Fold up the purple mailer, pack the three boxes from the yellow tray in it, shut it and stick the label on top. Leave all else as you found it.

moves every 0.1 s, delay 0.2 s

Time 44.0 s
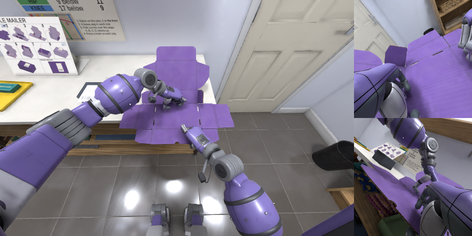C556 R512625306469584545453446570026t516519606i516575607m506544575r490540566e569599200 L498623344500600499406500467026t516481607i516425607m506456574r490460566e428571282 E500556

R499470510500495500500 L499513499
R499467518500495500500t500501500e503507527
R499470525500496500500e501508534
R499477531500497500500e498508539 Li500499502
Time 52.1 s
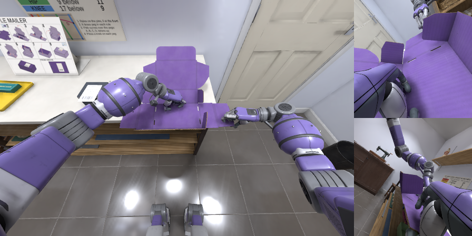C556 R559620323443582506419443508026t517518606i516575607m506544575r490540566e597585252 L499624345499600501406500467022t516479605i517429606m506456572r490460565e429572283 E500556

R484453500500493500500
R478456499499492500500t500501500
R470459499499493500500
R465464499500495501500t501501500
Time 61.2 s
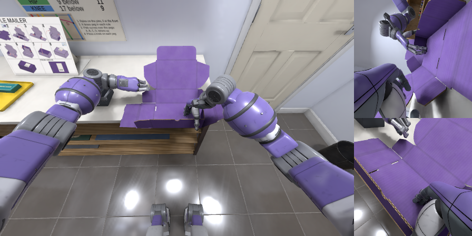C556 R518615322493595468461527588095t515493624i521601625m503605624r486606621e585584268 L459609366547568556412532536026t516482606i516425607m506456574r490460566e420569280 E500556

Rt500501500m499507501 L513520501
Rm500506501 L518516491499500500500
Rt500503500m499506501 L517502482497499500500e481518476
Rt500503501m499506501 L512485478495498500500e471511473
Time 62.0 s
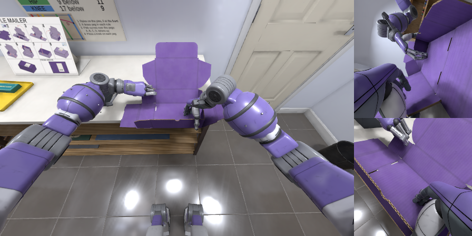C556 R518615322493595469461526588093t515495624i521601625m504604625r487602622e585584268 L470608357546572552412536530027t517482606i516425607m506456574r490460566e414574271 E500556

L538501491500498503500t500499500
Rm500503501 L539510496500497506500t500499500
L535517503501497508500t500499500
Rm499502501 L528519510501497508500t499499500e517499514
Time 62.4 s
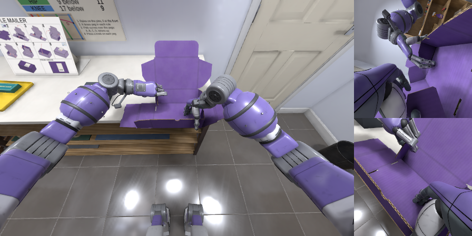C556 R518615322493595469461526588093t516495625i521601625m504604625r487602622e585584268 L485607352541574553409532526026t517482606i516425607m506456574r490460566e415576269 E500556

Rm499502502 L519519513500498507500
Rt499502500m499501502 L511513513500498505500
L498500501500500500500
L484486489500502495500
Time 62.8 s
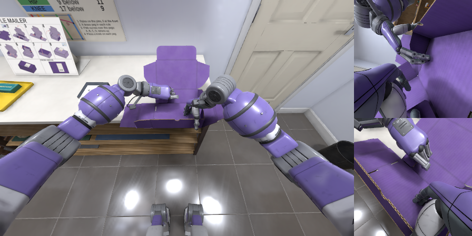C556 R518615322493595469461526588092t516495625i521601625m504603625r487602622e585584268 L493614357532578554406523523026t516481606i516425607m506456574r490460566e421576275 E500556

Rm499501501 L469479487499504490500
L459477495499504488500
Rm499500501 L461477511499503491500t500501500
L466475524499502495500
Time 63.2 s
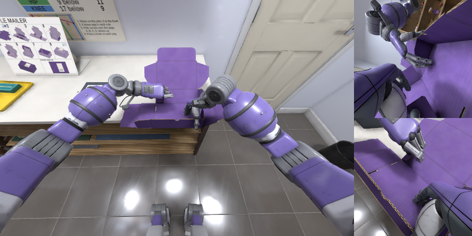C556 R518615322493595469461526588091t515496624i521601625m504603625r487602622e585584268 L481606353544573552410535527025t516481606i516425607m506456574r490460566e414576269 E500556

L475476521495499496500
Rm500499501 L481482505490496496500
L480491482484493494500e477495484
L476498463479491492500
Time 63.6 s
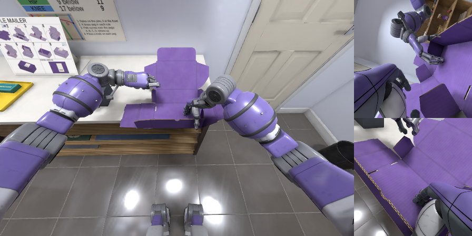C556 R518615322493595469461526588091t515496624i521601625m504603625r487602622e585584268 L472597358548574548412542523026t516482606i516425607m506456574r490460566e413571273 E500556

Rm499499502 L473503452476490491500
L474503451476491491500
Rm499498502 L474504453476491491500
L475505455476491490500e470486459
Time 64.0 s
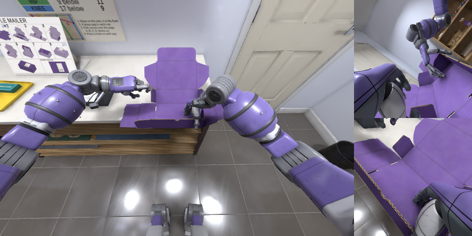C556 R518615322493595469461526588091t515496624i521601625m504603625r487602622e585584268 L462597340552580530417555496026t516482606i516425607m506456574r490460566e399570257 E500556

L479508463475490490500e477486466
Rm499498502 L484511471474490490500
Rm499497502 L489514479474490490500
L492517483475490490500
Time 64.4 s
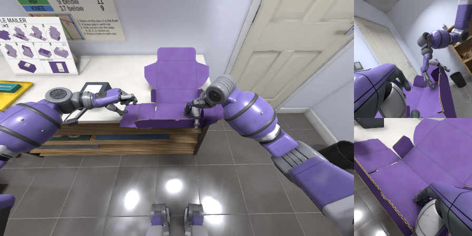C556 R518615322493595469461526588091t515496624i521601625m504603625r487602622e585584268 L453600323560579510428560463026t516482606i516425607m506456574r490460566e389565242 E500556

Rt500501501 L492517485475490491500
L492516485476491491500
Rm499497502 L495511490484494494500
L498505496
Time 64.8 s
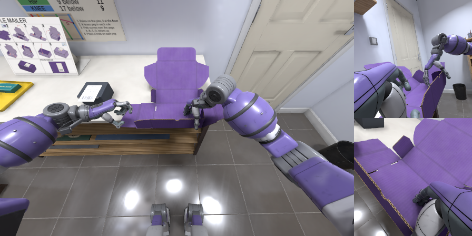C556 R518615322493595469461526588093t515494625i521601625m504603625r487602622e585584268 L450606315571570493444550434026t516482606i516425607m506456574r490460566e388565236 E500556

Rm499496501 L500501501499500500500
hold
hold
Rm499495502 L500501500
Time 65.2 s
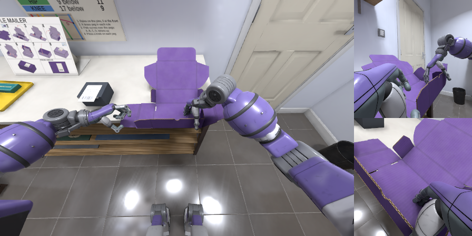C556 R518615322493595468461527588093t515494625i521601625m504603625r487602622e585584268 L450607314573568490446548430026t516482606i516425607m506456574r490460566e388565236 E500556

hold
L507503503
R501511496 L523508509
Rt501502500m500494502 L534510511
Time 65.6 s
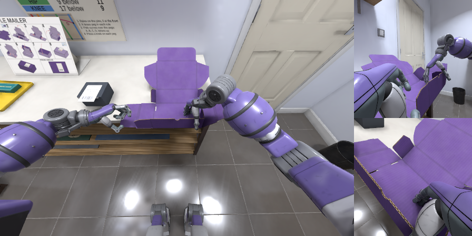C556 R518615322493595468461527588092t515494625i521601625m504603625r487602622e585584268 L451608314573568490446548431026t516482606i516425607m506456574r490460566e388565236 E500556

R502511496 L536506509
L529502511501502501500
L520499521504508504500
L517499531506513506500
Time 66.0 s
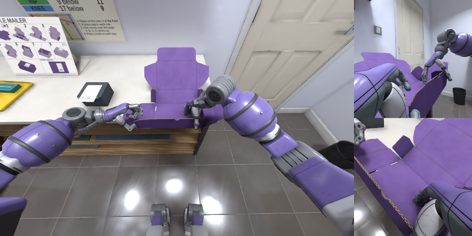C556 R518615323493595469461526588091t516495625i521601625m505602625r487602622e585584268 L465610319572569489444548432026t516482606i516425607m506456574r490460566e393572241 E500556

Rt499501500 L520499533508516507500
L527501527507517507500t500499500e529500547
Rm499495502 L533504519505517507500
L536507510503517507500
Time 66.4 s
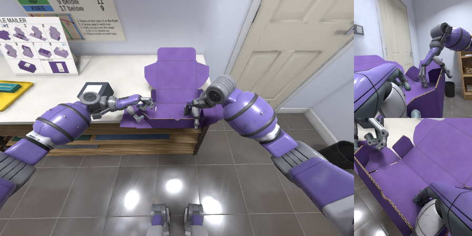C556 R518615323493595469461526588091t516496624i521601625m505601625r487602622e585584268 L472610330563576482428548450027t517482606i516425607m506456574r490460566e404574260 E500556

L536509500500517508500t499499500
Rm498495502 L535510491499518510500
Rm498495503 L533510484499519512500
Rt499501500 L526508480499516512500
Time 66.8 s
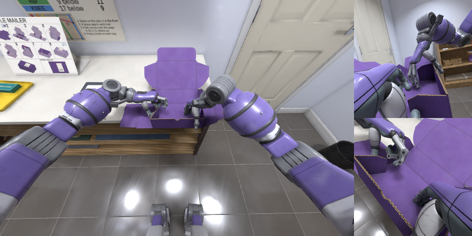C556 R518615323493595469461526588090t516496624i521601625m504601625r487602622e585584268 L487614330547582468413539471026t516481606i516425607m506456574r490460566e417573274 E500556

L520504479500513510500
Rm498496502 L510502486
L498500501500499499500t501500500
L486498515500491494500e492500495
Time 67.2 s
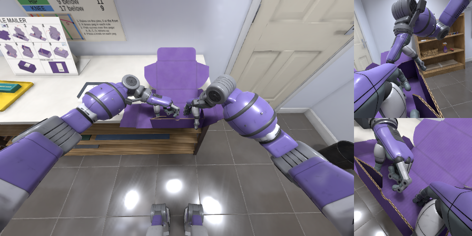C556 R518615323493595469461526588090t516496624i521601625m504601626r487602622e585584268 L494616322530587461404527488026t515481606i516425607m506456574r490460566e421572278 E500556

L475494525500484489500e484502488
L466489524501479486500e476504479
R502511495 L459484516502478487500e468504470
L462475508502482490500e466497470
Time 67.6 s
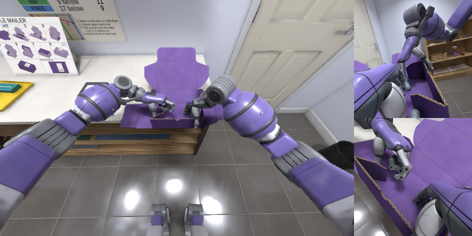C556 R518615323492595469461526588090t516496624i521601625m504601626r487602622e585584268 L486613330548582469413539470026t516481606i516425607m506456574r490460566e415573273 E500556

L472466502501488495500
L477466497503495498500
L470479493507500500500
L460497489511503500500
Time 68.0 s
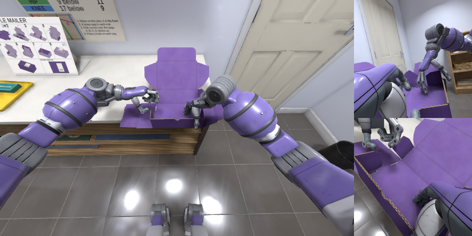C556 R518615323492595469461526588090t515496624i521601625m504601625r487602622e585584268 L473600332560578483424548456026t516481606i516425607m506456574r490460566e403569263 E500556

Rm499497501 L452507488514504501500
L450512487514504501500e483494478
L449513486515505501500
Rm499497502 L450512486515505501500
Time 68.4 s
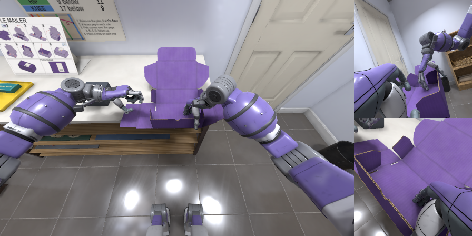C556 R518615323493595469461526588090t515496624i521601625m504601625r487602622e585584268 L454602327558581495422554469026t516481606i516425607m506456574r490460566e395567254 E500556

L448512487515505501500
L459510490512504501500
L477506494
hold
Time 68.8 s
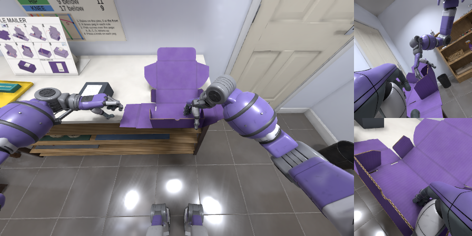C556 R518615323493595469461526588090t515496624i521601625m504601625r487602622e585584268 L434606322557582509420558486026t516481606i516425607m506456574r490460566e391566247 E500556

Rr500499500 L501501501
hold
Rm499497503
hold
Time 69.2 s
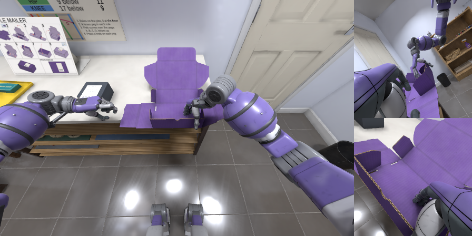C556 R518615323493595469461526588090t515496624i521601625m504601625r487601622e585584268 L432606321557582509419557487026t516481606i516425607m506456574r490460566e391566247 E500556

hold
L501500501
Rm499497502
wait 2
L502523499
L504544499e513516506
L509548499e516518508
